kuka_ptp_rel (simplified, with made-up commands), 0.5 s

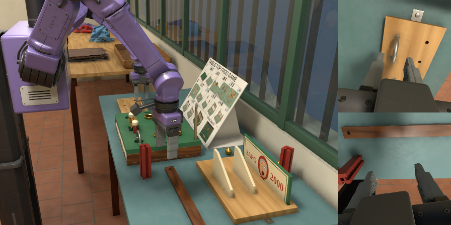R joints 160 23 -14 123 -17 -40 1, 399 -370 172, 0 0 -100, 20 -98 0, 69. L joints 131 53 23 115 -63 -61 -28, 438 302 92, 0 0 -100, -100 -2 0, 37. Torso joints 787. Base. Camera 193 -1231 653, 22 90 -38, 97 -24 0

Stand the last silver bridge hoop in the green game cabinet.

R: PTP_REL {A1 0.00, A2 -0.07, A3 0.06, A4 0.02, A5 0.03, A6 -0.01, A7 0.06}
L: PTP_REL {A1 -1.76, A2 -0.59, A3 0.10, A4 -0.72, A5 -1.11, A6 1.56, A7 -0.15}
